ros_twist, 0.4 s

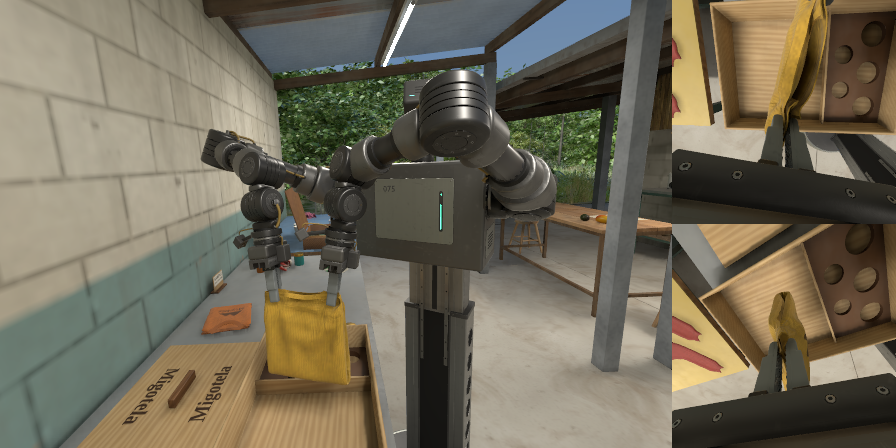R 454 -198 311, 8 16 -98, -93 -35 -13, 7. L 409 -73 311, 18 -9 -98, -93 -35 -14, 5. Base. Camera 926 312 602, -80 -57 -19, -57 82 -5

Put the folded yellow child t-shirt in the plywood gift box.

right_twist: {linear: {x: -0.022, y: -0.030, z: -0.017}, angular: {x: -0.03, y: 0.12, z: 0.40}}
right_gripper: {position: 0.005}
left_twist: {linear: {x: -0.077, y: -0.048, z: -0.017}, angular: {x: -0.04, y: 0.11, z: 0.40}}
left_gripper: {position: 0.000}
cmd_vel: {linear: {x: 0.000, y: 0.000}, angular: {z: 0.000}}
